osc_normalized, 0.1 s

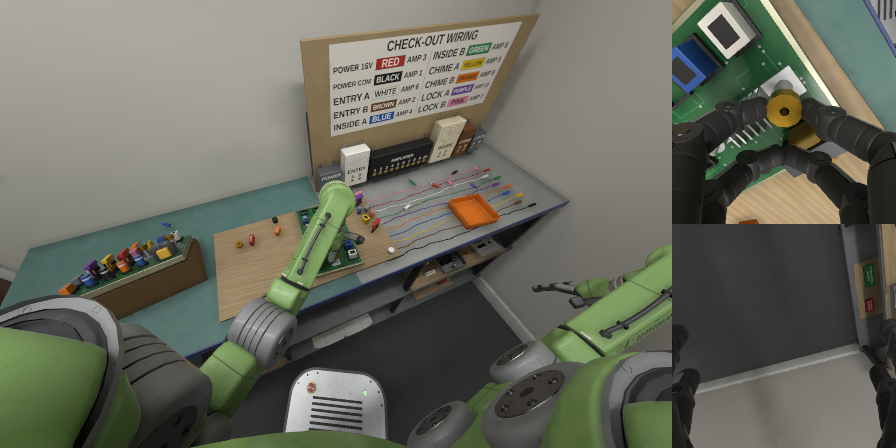R 319 -543 126, 0 0 -100, 98 20 0, 126, tips 18 -74 147, 18 74 147, -18 74 147, -18 -74 147. L 476 57 79, 2 9 -100, -96 27 0, 18, tips 19 17 147, 18 -17 147, -18 -6 143, -18 6 143. Base. Camera 107 5 703, 62 5 -79, 9 -100 0

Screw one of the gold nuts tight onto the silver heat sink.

[0.000, 0.000, 0.000, 0.000, 0.000, 0.000, -1.00, 0.000, 0.000, 0.000, 0.000, 0.000, 0.000, 0.000, 0.000, 0.000, 0.000, 0.000, 0.000, 0.018, -0.012, -0.002, -0.007, 0.001, -0.345, 0.95, 0.000, 0.000, 0.000, 0.000, 0.000, 0.000, 0.000, 0.000, 0.000, 0.000, 0.000, 0.000, 0.000, 0.000, 0.000]
